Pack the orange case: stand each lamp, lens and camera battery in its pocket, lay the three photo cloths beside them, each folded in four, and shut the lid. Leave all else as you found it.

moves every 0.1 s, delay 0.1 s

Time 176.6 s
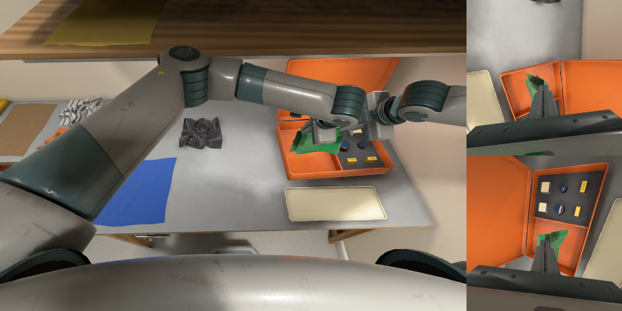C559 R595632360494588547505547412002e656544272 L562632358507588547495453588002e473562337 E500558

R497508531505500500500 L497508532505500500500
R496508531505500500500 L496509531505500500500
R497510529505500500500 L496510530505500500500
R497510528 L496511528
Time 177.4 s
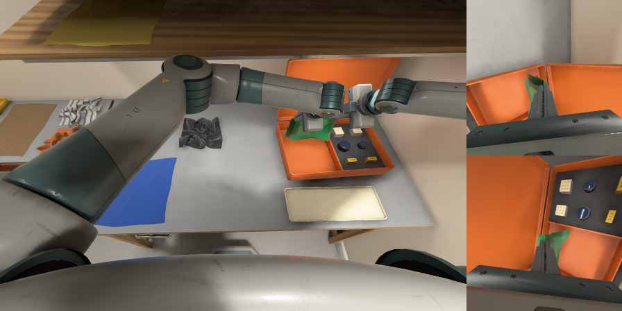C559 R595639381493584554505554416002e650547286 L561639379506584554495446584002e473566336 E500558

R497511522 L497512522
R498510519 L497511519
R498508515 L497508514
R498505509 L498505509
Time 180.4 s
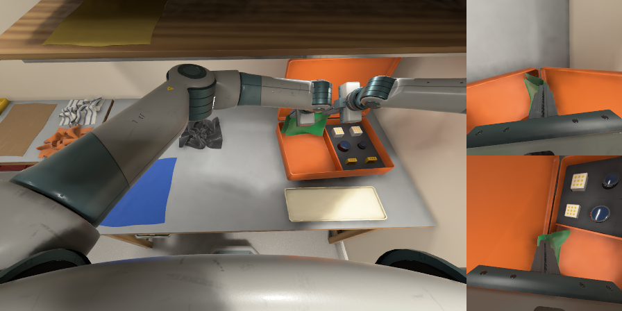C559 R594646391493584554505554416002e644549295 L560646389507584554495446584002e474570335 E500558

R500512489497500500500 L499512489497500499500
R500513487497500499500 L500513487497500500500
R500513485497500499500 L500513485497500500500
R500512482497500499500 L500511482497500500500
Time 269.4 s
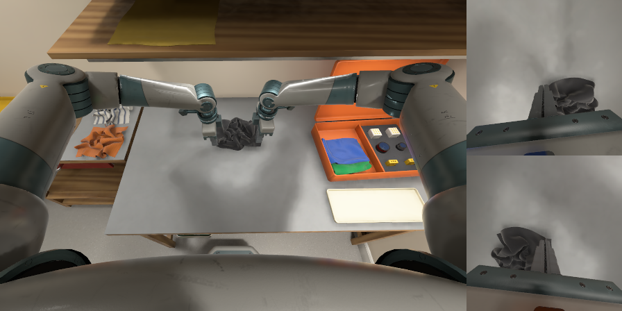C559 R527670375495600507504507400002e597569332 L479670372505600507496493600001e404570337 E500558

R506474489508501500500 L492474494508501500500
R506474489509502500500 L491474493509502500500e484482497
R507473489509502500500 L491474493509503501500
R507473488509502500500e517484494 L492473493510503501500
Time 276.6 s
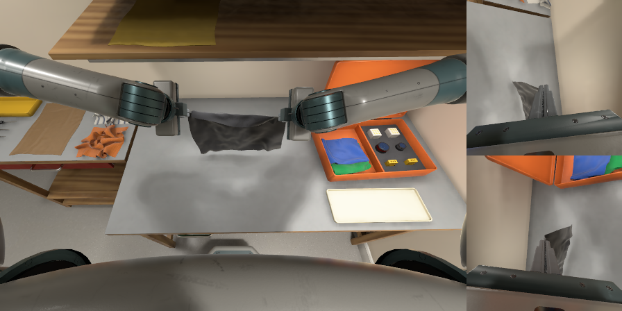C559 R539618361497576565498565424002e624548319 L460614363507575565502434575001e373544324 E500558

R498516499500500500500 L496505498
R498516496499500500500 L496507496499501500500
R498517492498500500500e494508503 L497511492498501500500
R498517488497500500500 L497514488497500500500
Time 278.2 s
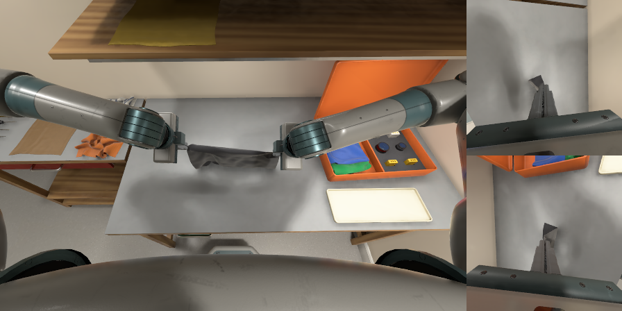C559 R537644341496590543497543410002e620562320 L456636344506590544503456590001e371553322 E500558

R500518475489500500500e500506499 L499519475489499500500
R499519475489499500500e500507499 L500520475488499500500
R500520475489499500500e500507499 L500520475488499500500
R500519476488499500500 L500519476488500500500
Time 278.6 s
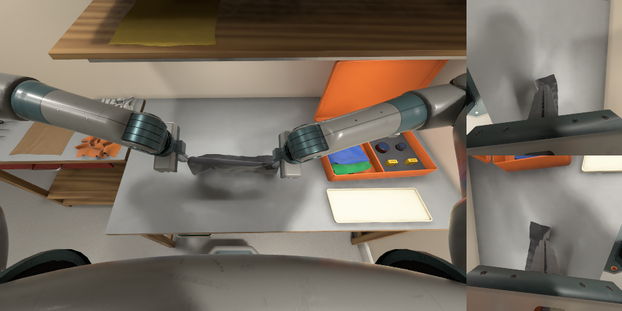C559 R536651333496595531498531405002e620564320 L456643336506595531502468595001e371555322 E500558

R500519475488500500500 L500519476488500500500
R499518475488500500500 L500519475488499500500
R500517476488499500500 L500519475488499500500
R500516478489499500500 L499519476489499500500
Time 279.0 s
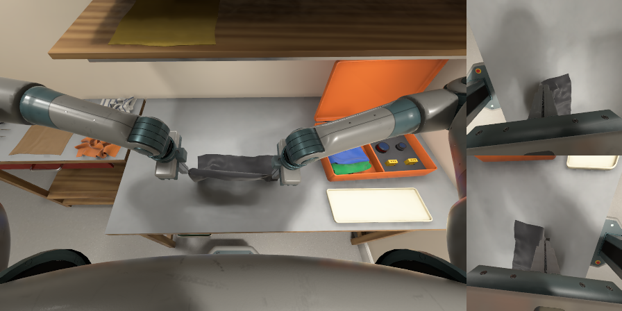C559 R536658325496598518498518402002e620567320 L456650327505598518502482598001e371558322 E500558

R500514480489499500500 L499519477489499500500
R500513481489499500500 L500519477489499500500
R500511483488499500500 L500518478488499500500
R500510484488498500500 L500517479488498499500
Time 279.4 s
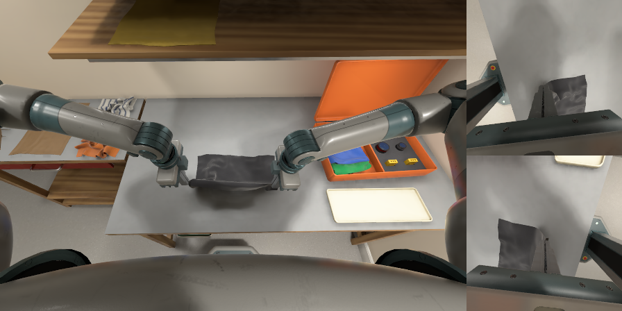C559 R536663318495600504500504400002e619569319 L455657320505600505500495600001e372562322 E500558

R500510484489498500500 L500517479489498499500
R500510484489498500500e495501503 L500517479489498499500
R500509485490499500500 L500517480490499500500
R500509488490499500500 L500516482490499500500
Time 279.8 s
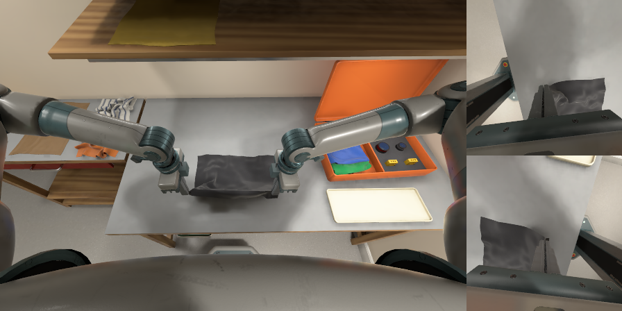C559 R536667313495599490502491400002e619570320 L455663313506599491498509600001e372566321 E500558

R500509490491499500500 L500515484491498500500
R500509492492498500500 L500515485492498499500e503507500
R500508493493498500500 L500514487493498499500e502508499
R500508494494498500500 L500513488494498499500e502508499
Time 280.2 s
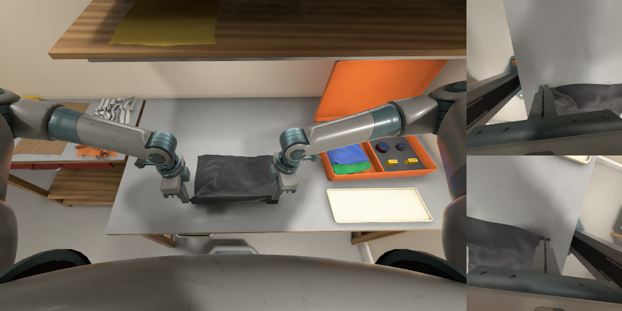C559 R536670310496598480503480402002e617571320 L455668308506598481496520598001e373570321 E500558

R500509494494498500500 L500513489494498500500
R500510495495498499500 L500513490495498500500
R500511496495499499500 L500513491495499500500
R500511497496499499500 L500512493496499500500
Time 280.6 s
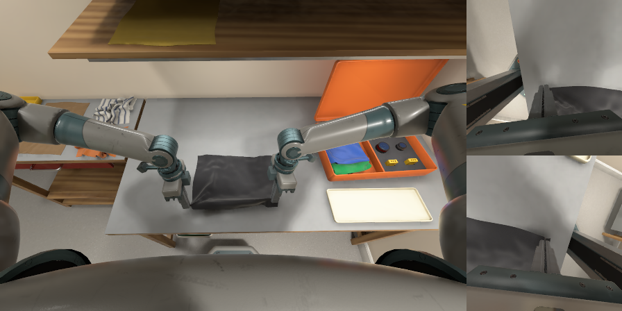C559 R536673309496596473505473404002e615573321 L455673304507596474494526596001e373573320 E500558

R500510497497499500500 L499512494497499500500
R500509498 L499510495498499500500
R500507498499499500500 L500508496499499500500
R501505498 L500505497
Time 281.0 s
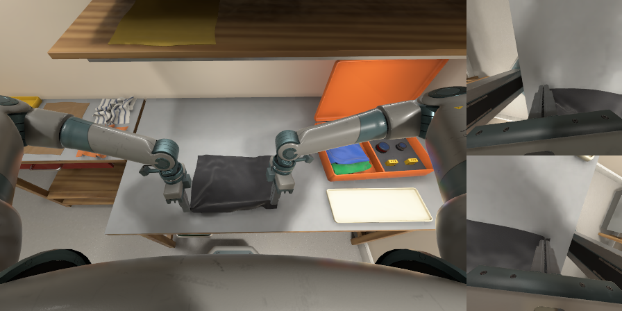C559 R536677308497595470506470405002e614576321 L455677302507595470493530595001e374576320 E500558

R501503499
hold
R500500499
hold
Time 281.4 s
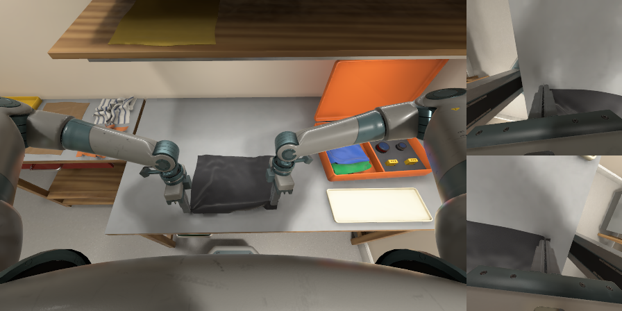C559 R536678308497595469507470405002e613577321 L455678302507595470493530595001e374577320 E500558

hold
R500499499500500500538 L500499499500500500528
hold
hold
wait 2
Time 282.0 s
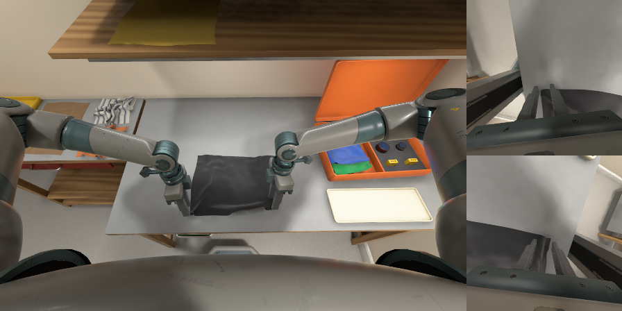C559 R536678308497595469507469405040e613577321 L455678302507595470493530595029e374577320 E500558

hold
R500497500 L500498500
R500494501 L500495500500500500507
R501489503 L500491502
R501485504500500500503 L500487504500500500512
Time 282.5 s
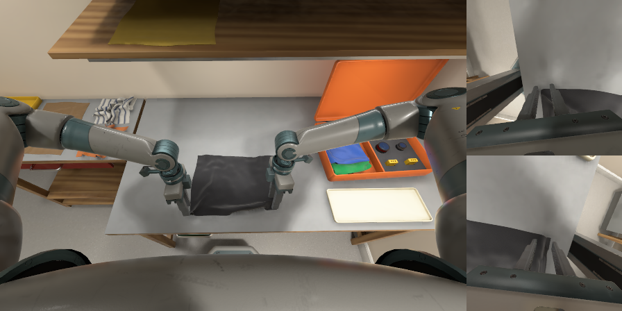C559 R536677308497595469507469405040e613576321 L455677302507595470493530595036e374576320 E500558

R501482506502500500500 L500484508502501500500
R501482509504501500500 L501483512504501500500
R502484513507502500500 L503485517507502501500
R503488515510503500500 L505488522510503501500
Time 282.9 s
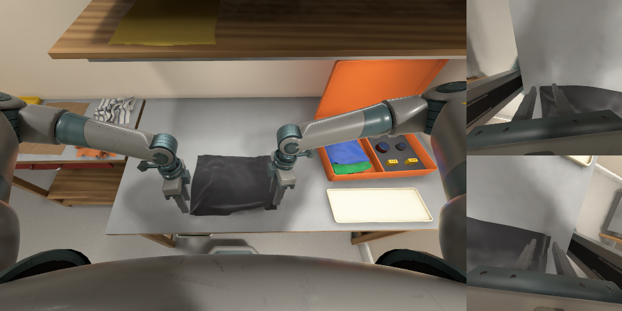C559 R536672310497596471506471404043e615573322 L455673305507596472494528596041e373573320 E500558

R504492517513505500500e507489498 L508491528513505501500
R504494518515505500500e507493497 L509492530515505501500
R503495517515505500500e505496497 L509493530515505502500
R503496515514504500500 L508494527514505502500
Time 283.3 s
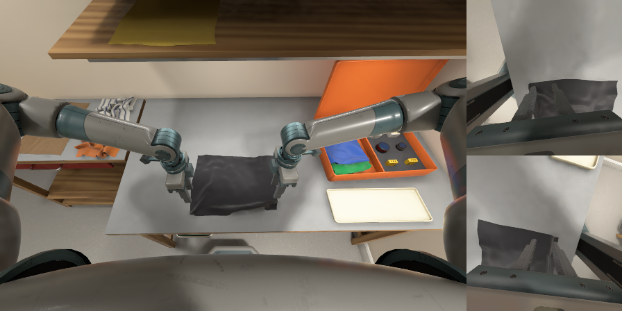C559 R537669317496599487501487401043e617569321 L458670315505599487499513599041e375570323 E500558

R502497512511503500500 L506495520511504501500
R502498508507502500500 L504497513508502501500
R501498503504501500500 L502498506504501500500
hold
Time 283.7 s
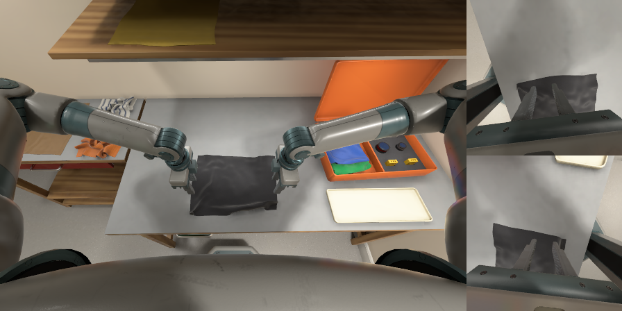C559 R538668321496600499498499400043e619569320 L460668322503600499503501600041e379569325 E500558

hold
hold
R500502500 L500502501
R500504501 L500504502
R500508504500500499500 L500508505
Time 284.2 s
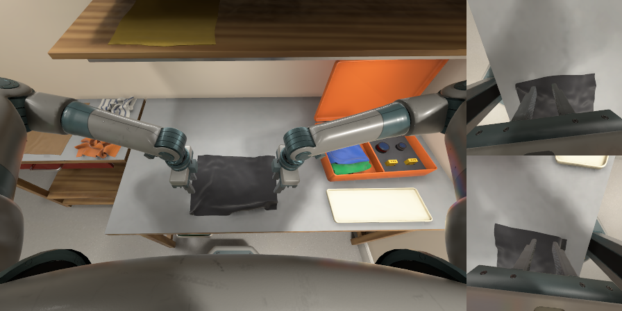C559 R538668321496600500497500400043e619569319 L460668323503600500503500600041e379569325 E500558

R500512506 L500512507500500501500e506504503
R500515507 L500515509e507504504
R500517508500501499500 L500517510501500501500
R500517508 L500516510
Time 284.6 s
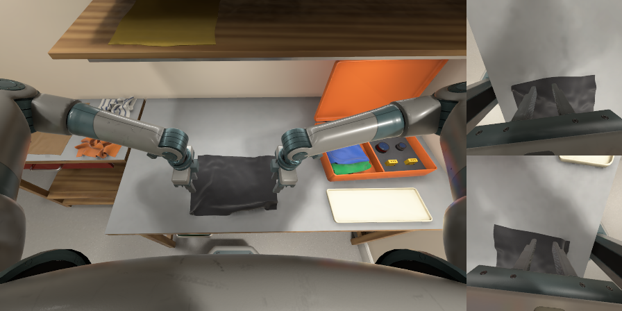C559 R538672324497600500497500400043e618571320 L460672325503600500503500600041e380571326 E500558

R500516507 L500515509
R500512505 L499512507
R500508504501500499500 L499508504
L499504502500500501500
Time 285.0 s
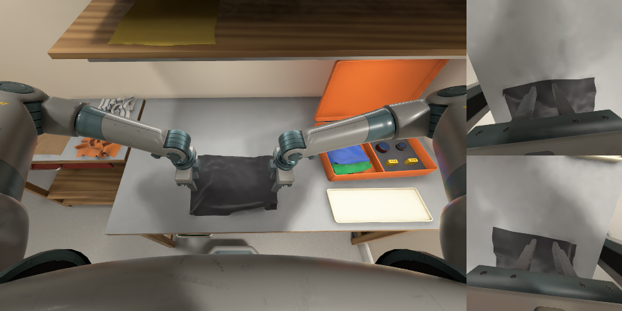C559 R538678326498600500497500400043e616574320 L460678329502600500503500600041e382573326 E500558

hold
hold
hold
R500500499
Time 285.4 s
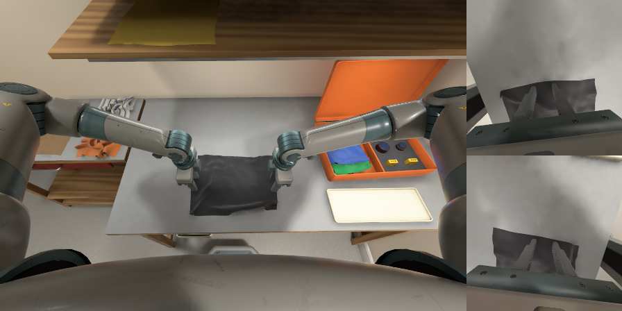C559 R539679327499600500496500400043e615575320 L460679329501600500503500600041e383574326 E500558

L500500499
R500502499 L500502499
R500503498500500501500 L500504499
R500505498 L500505499
R500505499 L501505499
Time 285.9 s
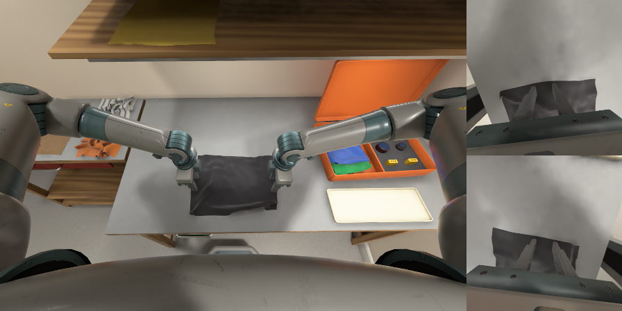C559 R539680327499600500496500400043e616575320 L460680329501600500503500600041e383574326 E500558

R500505499500499500500 L501504499
R500504499 L500504499
R500503499 L500503499
L500502499
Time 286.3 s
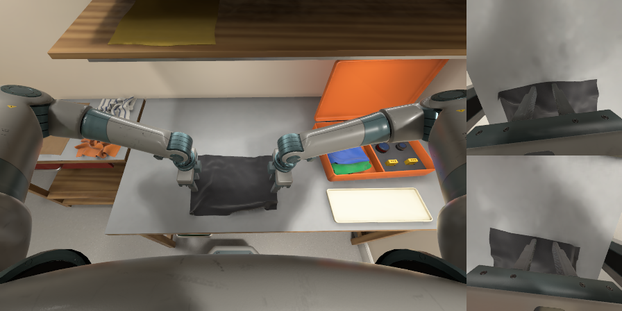C559 R538682327498600500497500400043e615577320 L460681329501600500503500600041e383575326 E500558

R500501499500500500497
hold
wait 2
L500501499500500499500
hold
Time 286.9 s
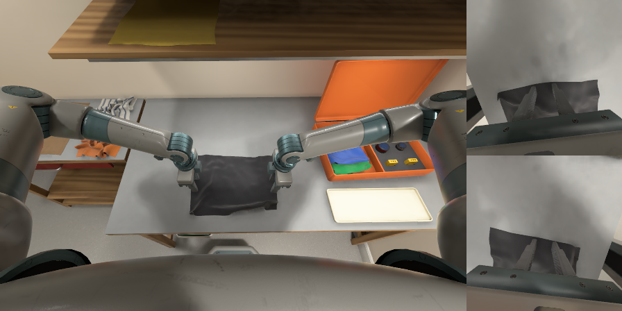C559 R539682327498600500497500400040e615577320 L460682330501600500503500600041e384576326 E500558

hold
hold
R500501500500500501495 L500501499500500500494
hold
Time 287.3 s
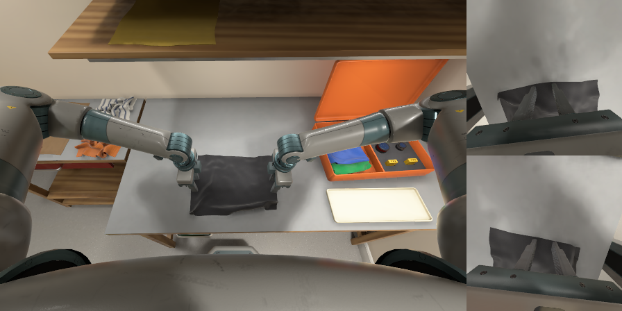C559 R539682327498600500497500400040e615577320 L460682330502600500503500600041e383576326 E500558

hold
R500501499500500500500
R500501499500500500495 L500501499500500500495
hold
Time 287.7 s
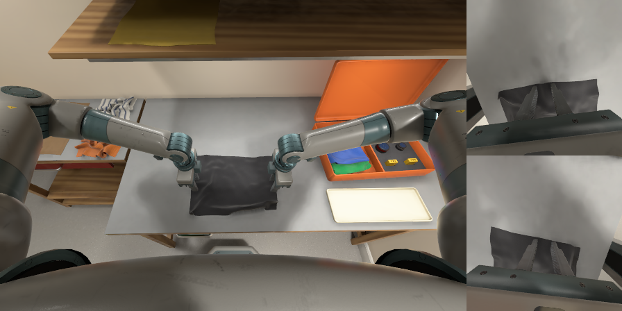C559 R538682327498600500497500400036e616577320 L460682330502600500503500600036e383576326 E500558

R500501499500500500495 L500501499500500500494
hold
R500501499500500500494 L500501499500500500495
hold
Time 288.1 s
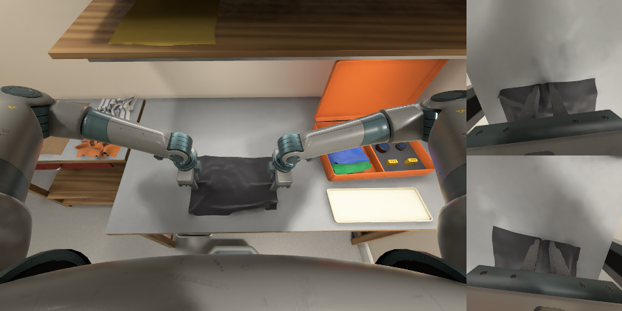C559 R538682327498600500497500400026e616577320 L460682330502600500503500600025e383576326 E500558

R500501499500500500495 L500501499500500500495
hold
R500501499500500500495 L500501499500500500494
hold
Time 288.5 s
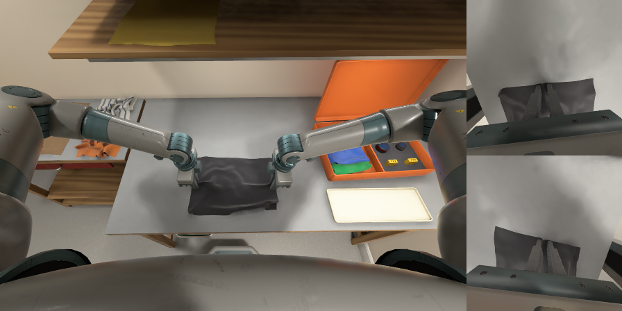C559 R538682327498600500497500400016e615577320 L460682330501600500503500600016e383576326 E500558

R500501499500500500497 L500501499500500499497
hold
L500501499500500500503
hold
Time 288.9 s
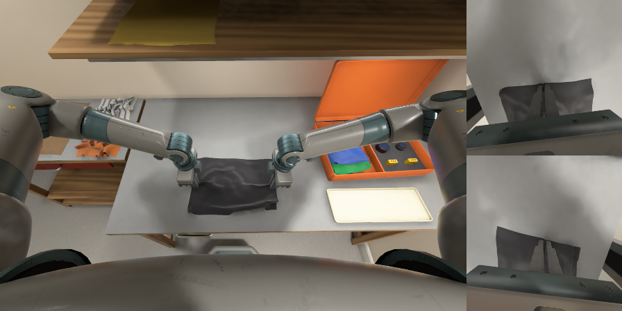C559 R538682327498600500497500400007e615577320 L460682330502600500503500600005e383576326 E500558

R500501499500500500495 L500501499500500500495
hold
hold
hold
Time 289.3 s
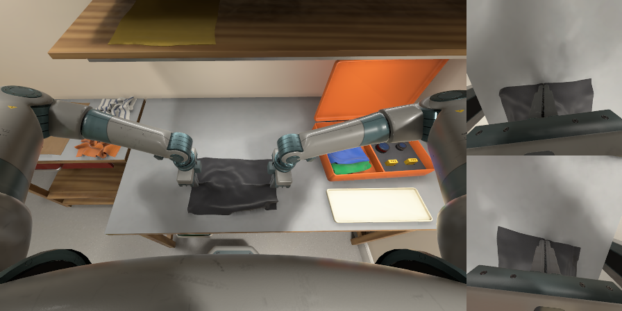C559 R538682327498600500497500400002e615577320 L460682330502600500503500600002e383576326 E500558

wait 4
R500499498 L500499498
R500496498 L499496498
R500491499 L499491498
R500486499 L498485499
R499481498 L498481499
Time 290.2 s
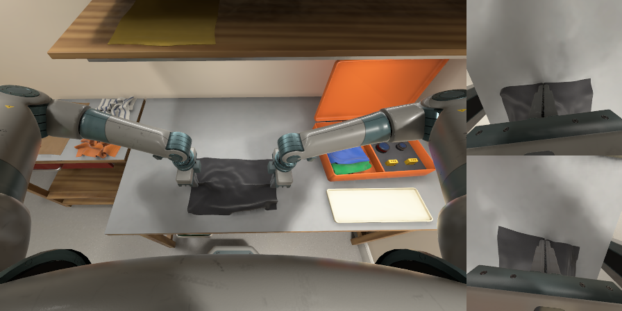C559 R538680327498600500497500400002e616576320 L460680329502600500503500600002e383575326 E500558

R499479498e501487503 L497479499
R498477497500501500500e500485504 L496477499500501500500
R497476496 L495476500
R495474494501502500500 L495474501501502500500
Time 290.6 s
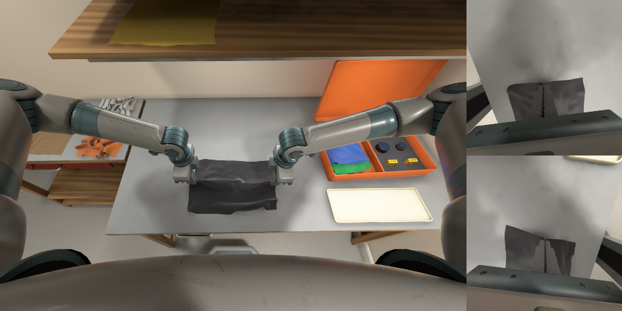C559 R538673326498600500497500400002e617572320 L458673329502600500504500600002e380571326 E500558

R494472493501503500500 L494472501501503500500
R492470492501504500500 L493470501502504500500e492477499
R492469491501504500500 L492469502502504500500
R491469490502504500500 L492469502502504500500
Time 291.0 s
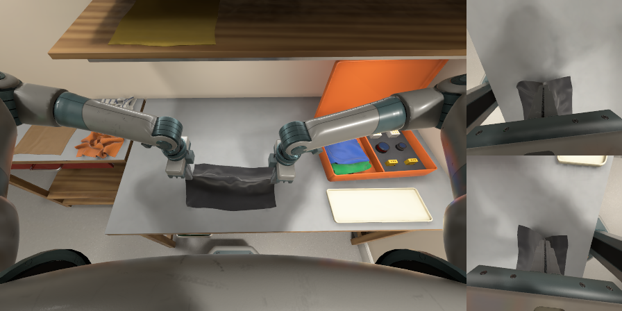C559 R536664324498600502493501400002e617568321 L456664330502600502507498600002e377564325 E500558

R491469490502505500500 L491469503501504500500
R491469490502505499500 L492469502501505500500
R490470490501505499500 L491469503501505500500
R490472489501505499500e489484510 L492472503502505500500
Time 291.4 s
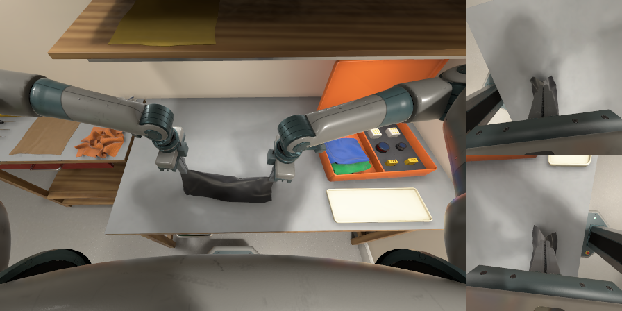C559 R533653321498600504488504401002e615563323 L453653331503600503513496599002e373556324 E500558

R489475488501506500500 L493475503502506501500
R487481486501507500500 L493481504501507501500
R485487484500508499500 L493487504501508501500
R482492482499509499500 L493492505501509501500
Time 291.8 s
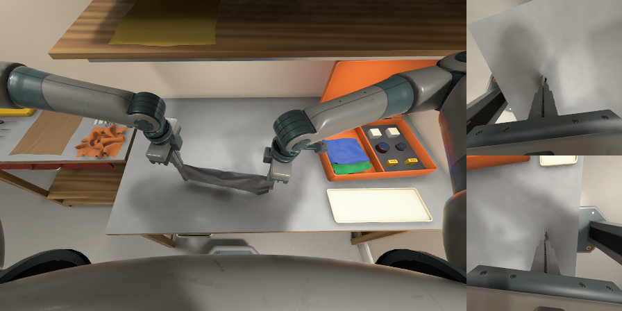C559 R529645317499600506480505402002e611559327 L451645333502600505520495598002e370550322 E500558

R481495481499510499500 L493496506501510502500
R480497480499510499500 L493497506501511502500
R481498480500510499500 L494497506501511502500
R481498479499511499500 L494497505501510502500
